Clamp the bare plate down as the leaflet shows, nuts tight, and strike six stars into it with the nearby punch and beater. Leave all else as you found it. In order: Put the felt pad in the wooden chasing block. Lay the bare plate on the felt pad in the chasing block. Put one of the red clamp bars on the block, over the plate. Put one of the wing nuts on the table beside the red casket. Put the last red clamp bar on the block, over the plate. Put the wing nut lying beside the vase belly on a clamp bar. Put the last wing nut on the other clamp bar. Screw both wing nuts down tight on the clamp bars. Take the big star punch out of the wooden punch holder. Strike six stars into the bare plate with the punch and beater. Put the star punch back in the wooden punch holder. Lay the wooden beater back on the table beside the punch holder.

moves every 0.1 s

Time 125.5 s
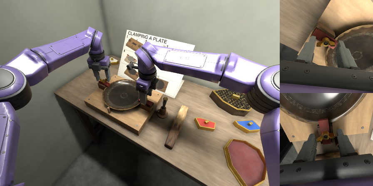C546 R506612346500600500539500592048e573549296 L450611380499600500600501498048e417554303 E503546

R500499500499424500500 L500500500500424499500
R500499500499424500500 L500499500500424499500
R500499500499424500500 L500500500500424500500
R500500500500424501500 L500500500500424500500
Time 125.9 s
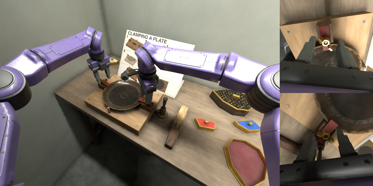C546 R506611346501600500458501591048e572549296 L450611380500600500569500572048e417554303 E503546

R500500500500432501460 L500500499500431500460
R500500500500470500460 L500500500500469500460
R500500499500514500470 L500500499500514500460
R500500500500551500500 L500500500500551500481
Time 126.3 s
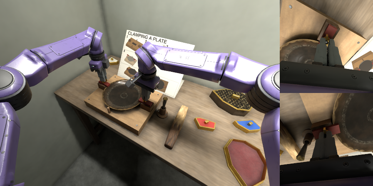C546 R506611347500600500422500563003e572548296 L450611380500600500529500596007e417554303 E503546

R500500500500569500500 L499500500500569500500
R499500500500575500500 L500500501500575500500
R499500500500576500500 L500500501500577500500
R499500501500576500500 L500500501500577500500
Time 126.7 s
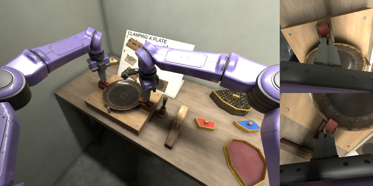C546 R506611346500600500487500599003e573549297 L450611380500600500587500550003e417554303 E503546

R499500501500576500500 L500500501500577500500
R499500501500576500500 L501500502500576500500
R499500502500576499500 L501500502500576500500
R499500502500576499500 L501500502500576500500
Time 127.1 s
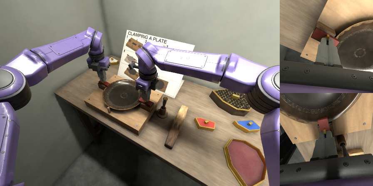C546 R506612346500600500564500577003e573550297 L450611380499600500595501470003e417554303 E503546

R499500502500576499500 L501500502500577500500
R500500503500576500500 L502500501500577500500
R500500503500576500500 L502500501500577500500
R500500503500576500500 L502500501500577500500
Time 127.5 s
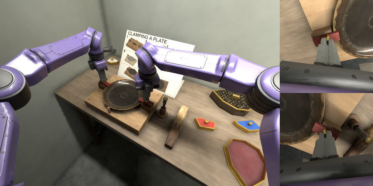C546 R506612346500600499600500506003e574550297 L450611380499600500543500410003e417554303 E503546

R501500503500573500500 L502500501500573500500
R501500503500554500500 L502500500500554500500
hold
hold
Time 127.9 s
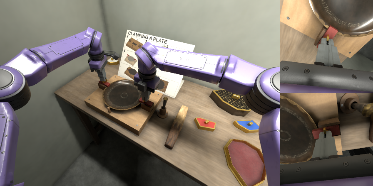C546 R506612346500600499583500444003e574551297 L450611380500600501479500402003e417553303 E503546

hold
hold
hold
R501500500 L501500500
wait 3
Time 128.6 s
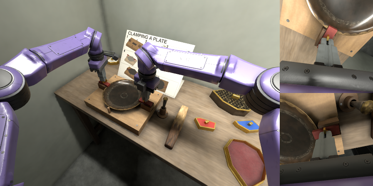C546 R506612346500600500581500442003e574551297 L450611380500600500476500403003e417553302 E503546

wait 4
R501500501500478500540 L502500500500478500540
R502500503500455500540 L502500500500455500540
R502500503500435500537 L503500500500435500540
R501500502500427500500 L501499500500427500512
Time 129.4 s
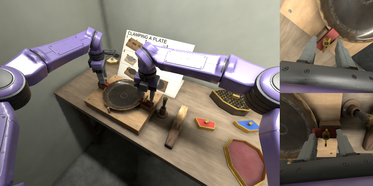C546 R506612346500600499596500474048e573551297 L450611380500600500512500401043e417554303 E503546

R500500500500425500500 L500500500500425500500
R499499500500424500500 L500500500500424500500
R500500500500424500500 L500500500500424500500
R500500500500424501500 L500500500500424500500
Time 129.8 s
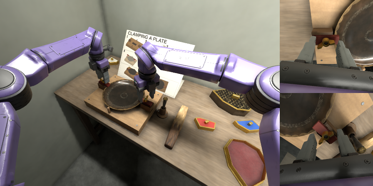C546 R506612347500600500585500552048e573550297 L450611380499600500580500440047e418554303 E503546

R500500500500424501500 L500500499501424500500
R500500499500424501500 L500500499501424500500
R500500499500424500500 L500499499501424500500
R500500500500424500500 L500499500500424499500
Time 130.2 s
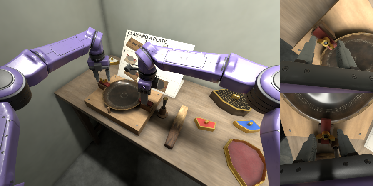C546 R506612346500600500519500598048e573549297 L450611380499600500598501518047e417554303 E503546

R500500500500424500500 L500500500500424499500
R500499500500424500500 L500500500500424499500
R500499500500424500500 L500500500500424500500
R500499500500431500460 L500500500500431500460
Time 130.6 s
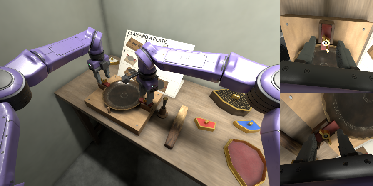C546 R506612346500600500441500581048e573549296 L450611380500600500553500585047e417554303 E503546

R500500500500469500460 L500500500500469500460
R500500500500514500460 L500500500500514500464
R500501500500552500500 L500500500500552500500
R500500500500569500500 L500500500500569500500
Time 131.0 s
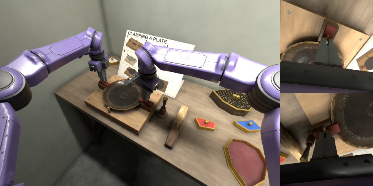C546 R506612347500600500433500574003e573549297 L450611380500600500544500590003e417555303 E503546

R500500500500575500500 L500500501500575500500
R499500500500576500500 L500500501500576500500
R499500501500576500500 L500500501500576500500
R499500501500576500500 L501500501500576500500
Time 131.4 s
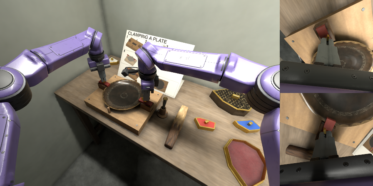C546 R506612346500600499508500600003e573549297 L450611380500600500595501530003e417554303 E503546

R499500501500576500500 L501500501500577500500
R499500502501574500500 L501500501500574500500
R499500502501561500500 L501500501500562500500
R500500502500546500500 L501500501500546500500
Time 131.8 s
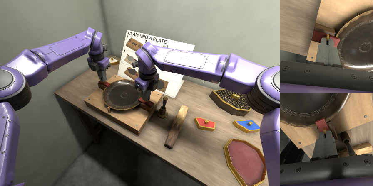C546 R506612346500600500576500565003e573550297 L450612380499600500589501454003e417554303 E503546

R500500503500534500500 L502500501500534500500
R500500503500528500500 L502500501500528500500
R500500503500526500500 L502500501500526500500
R500500503500528500500 L502500501500528500500
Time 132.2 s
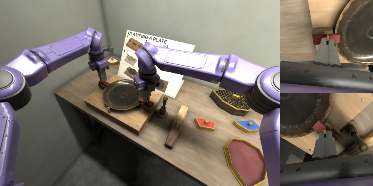C546 R506612346500600499594500535003e574550297 L450612380499600500567501426003e417554303 E503546

R500500503500541500500 L502500501500541500500
R500500503500556500500 L502500501500556500500
R501500503500568500500 L502500501500568500500
R501500503500566500540 L502500501500566500540
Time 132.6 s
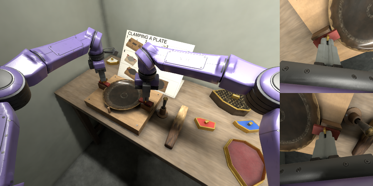C546 R506612346500600499599500484003e574551297 L450612380499600501522501402003e417554303 E503546

R501500503500530500540 L502500500500530500540
R501501501500485500528 L502500500500486500540
R500500500500448500500 L500499499500449500500
R500500499500431500500 L499499499500431500500
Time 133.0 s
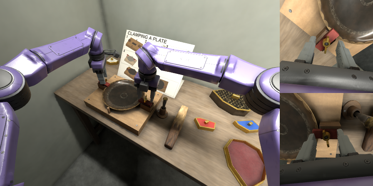C546 R506612346500600500597500474048e573551297 L450612380500600500512500401047e417554302 E503546

R500500500500426500500 L500500500500426500500
R500500500500425500500 L500500501500424499500
R500500500500424500500 L501500500500424499500
R500499500500424500500 L500500500500424499500
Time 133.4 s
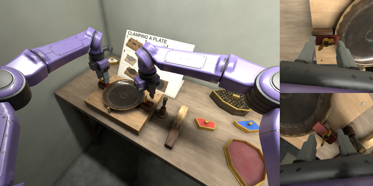C546 R506612346500600500585500552048e573550297 L450612380500600500580500441047e417554303 E503546

R500499499500424500500 L500500499500424500500
R500500500500424501500 L500500500500424500500
R500500500500424501500 L500500500500424500500
R500500500500424501500 L500500500500424500500
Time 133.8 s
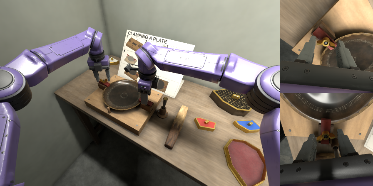C546 R506612347500600500520500598048e573550297 L450612380500600500598500518047e417554303 E503546

R500500500500424500500 L500500500500424500500
R500500500500424500500 L500500500500424500500
R500500500500424500500 L500500500500424500500
R500500500500427500500 L500500500500428499500
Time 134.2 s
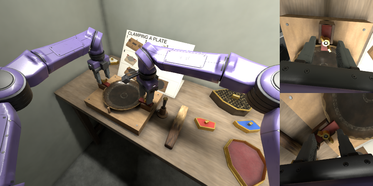C546 R506612347500600500441500581048e573549296 L450612380499600500553500585047e417555303 E503546

R500499500500447500500 L500499499500447500500
R500499499500469500500 L500499499500469500500
hold
hold
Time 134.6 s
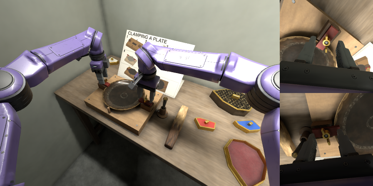C546 R506612346500600500411500546048e573549296 L450612380499600500509500600047e417555303 E503546

hold
R500500500
R500500500500512500460 L500500500500513500460
R500500500500534500460 L500500500500534500460
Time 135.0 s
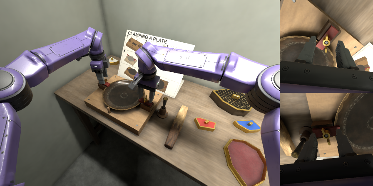C546 R506612346500600500412500547028e573549296 L450611380499600500510500599033e417555303 E503546

R500500500500556500472 L500500500500556500467
R500500500500569500500 L500500500500569500500
R500500500500574500500 L500500500500574500500
R500500500500575500500 L500500500500575500500
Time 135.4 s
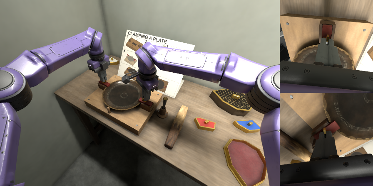C546 R506612346500600500458500591003e573549297 L450612380499600500568501573003e417555303 E503546

R500500501500576500500 L501500501500576500500
R499500501500576500500 L501500501500576500500
R499500501500576500500 L501500501500576500500
R499500501500576499500 L501500501500576500500
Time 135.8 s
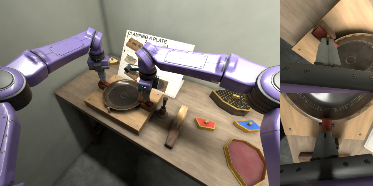C546 R506612346500600499537501593003e573550297 L450612380499600500600501500003e417555303 E503546

R499500502500576499500 L501500501500576500500
R500500502500576499500 L501500501500576500500
R500500502500576499500 L501500501500576500500
R500500502500576500500 L502500501500576500500
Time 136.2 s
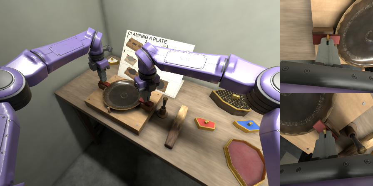C546 R506612346500600500593500536003e574551297 L450612380499600500568501427003e417554303 E503546

R500500503500576500500 L502500501500576500500
R501500503500576500500 L502500500500576500500
R501500503500552500540 L502500500500552500540
R501500503500508500540 L502500500500508500540
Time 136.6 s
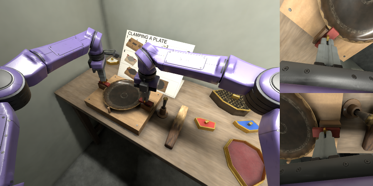C546 R506612346500600500591500459011e574551297 L450612380500600501496501400014e417554303 E503546

R501500502500465500537 L501500500500465500534
R500500500500438500500 L500500500500438500500
R500500499500428500500 L499500500500428500500
R500500499500425500500 L499500500500425500500
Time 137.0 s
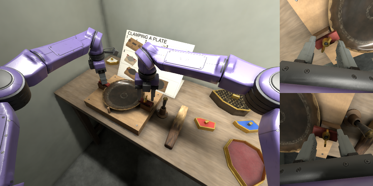C546 R506612347500600500600500504048e573551297 L450612380500600500541501409048e417554303 E503546

R500500500500424500500 L500500500500424500500
R500500500500424500500 L500500500500424499500
R500500500500424500500 L500500500500424499500
R500500499500424500500 L500500500500424499500
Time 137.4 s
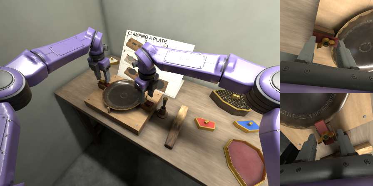C546 R506612347500600500565500576048e573550297 L450612380500600500595500468048e417555303 E503546

R500500499500424501500 L500500500500424500500
R500500500500424501500 L500499500500424500500
R500500500499424500500 L500499499500424500500
R500500500500424500500 L500499499500424500500
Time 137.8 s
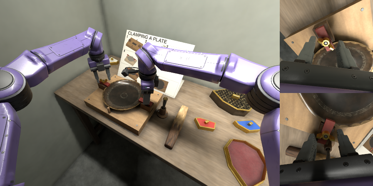C546 R506612346500600500488500599048e573549297 L450612380500600500588500548048e417555303 E503546

R500500500500424500500 L500500499500424500500
R500499500500424500500 L500500500500424500500
R501499500500448500460 L501500500500448500460
R500499500500492500460 L500500500500492500460
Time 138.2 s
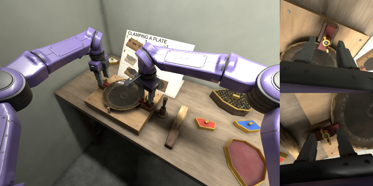C546 R506612346500600500421500561031e573549296 L450612380499600500528500596047e417555303 E503546

R500500500500535500469 L500500500500535500460
R500500499500562500500 L500500500500562500484
R500500500500573500500 L500500501500573500500
R499500500500575500500 L500500501500576500500
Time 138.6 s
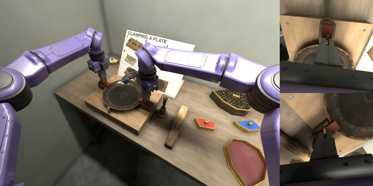C546 R506612346500600500457500590003e573549297 L450612380499600500567501574003e417555303 E503546

R499500500500576500500 L500500501500577500500
R499500501500576500500 L500500501500577500500
R499500501500576500500 L501500501500576500500
R499500502500576500500 L501500501500576500500
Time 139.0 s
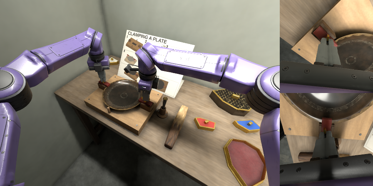C546 R506612346500600500537500593003e573550297 L450612380499600500600501500003e417555303 E503546

R499500502500576500500 L501500501500576500500
R499500502500577500500 L501500501500577500500
R499500503500577499500 L502500501500577500500
R500500503500577499500 L502500501500577500500
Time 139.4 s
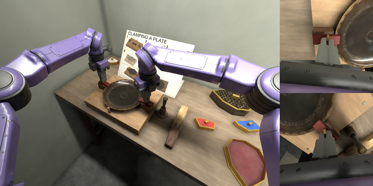C546 R506612346500600500593500536003e574551297 L450612380499600500568501427003e417554303 E503546

R500500503500576499500 L502500501499577500500
R500500503500576500500 L502500501499577500500
R501500503501564500500 L502500500499564500500
R501500503501542500500 L502500500500542500500
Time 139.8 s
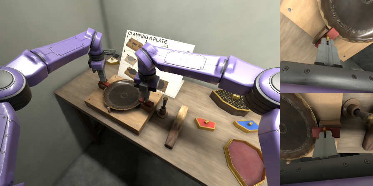C546 R506612346500600499590500457003e574552298 L450612380500600500494500400003e417554303 E503546

L502500500500521500500
hold
R502500503
hold
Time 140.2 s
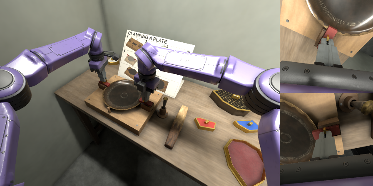C546 R506612346500600499581500442003e574552298 L450612380500600500476500403003e417554303 E503546

R501500500500500500500
hold
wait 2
R501500502500477500540 L502500500500477500540
R502500503500454500540 L502500500500454500540
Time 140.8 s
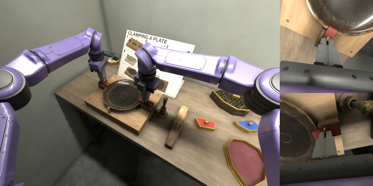C546 R506612346500600499583500444004e574552297 L450612380500600500479500402017e417554303 E503546

R502500503500435500540 L501500500500434500531
R501500501500427500512 L500500500500427500500
R500500500500425500500 L500499500500425500500
R500500500500424501500 L500499500500424500500
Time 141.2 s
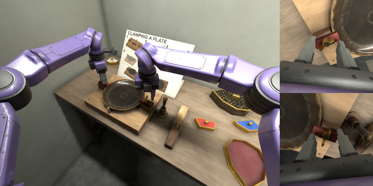C546 R506612346501600499599500514048e573551297 L450612380500600500550500414048e417554303 E503546

R500500500500424501500 L501500500500424500500
R500499500500424501500 L500500499500424500500
R500499500500424500500 L500500499500424500500
R500499500500424500500 L500500499501424500500
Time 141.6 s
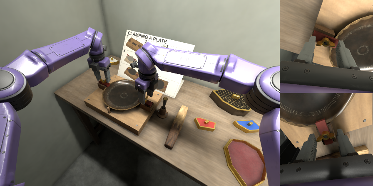C546 R506612346500600500557500582048e573550297 L450612380500600500598500478048e417555303 E503546

R500500500500424500500 L500500500501424500500
R500500500500424501500 L500500500500424500500
R500500500500424501500 L500499500500424499500
R500500500500424500500 L500499500500424499500
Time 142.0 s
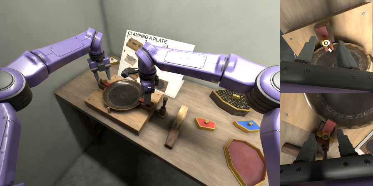C546 R506612347500600500478500598048e573550297 L450612380500600500582500557048e417555303 E503546

R500500500500424500500 L500500500500424500500
R500500499500432500460 L500500500500432500460
R500500500500470500460 L500500500500470500460
R500500500500515500460 L500500500500514500463
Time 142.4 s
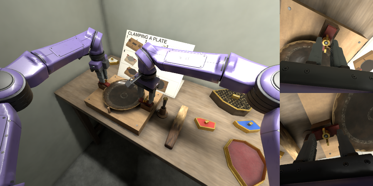C546 R506612346500600500419500559048e573549296 L450612380500600500524500597007e416556303 E503546

R500500500500551500500 L500500500500551500500
R500500499500568500500 L500500500500569500500
R500500500500574500500 L500500501500575500500
R500500500500576500467 L500500501500576500500
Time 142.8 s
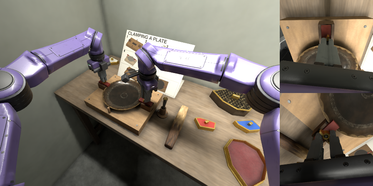C546 R506612346500600500467500594006e573550297 L450612380500600500575500566003e417555303 E503546

R500500501500576500500 L501500501500576500500
R500500501500576500500 L501500501500576500500
R500500501500576500500 L501500501500576500500
R500500501500576500500 L501500501500576500500
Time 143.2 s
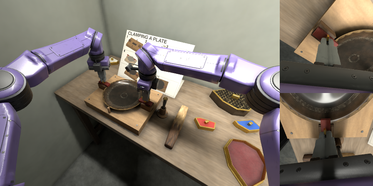C546 R506612346500600500547500588003e573550297 L450612380499600500599501490003e417555303 E503546

R500500501500576500500 L501500501500576500500
R500500502500576499500 L501500501500577500500
R501501502500576499500 L502500501500577500500
R501501502500577500500 L502500501500577500500
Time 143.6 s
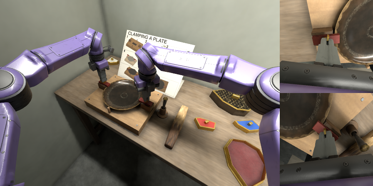C546 R506612346500600500597500526003e574551297 L450612380499600500560500420003e417555303 E503546

R501501502500577500500 L502500501500576500500
R501501502500569500540 L502500500500569500540
R501501502500531500540 L502500500500530500540
R501501502500486500540 L501500500500486500528
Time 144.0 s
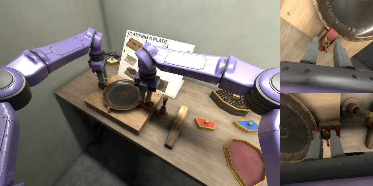C546 R506612347500600500589500455036e574552298 L450612380500600500491500400043e417554303 E503546

R500500500500449500512 L500500500500448500500
R499499499500431500500 L499500500500431500500
R500499499500425500500 L500500500500426500500
R500500500500424500500 L500500500500425500500
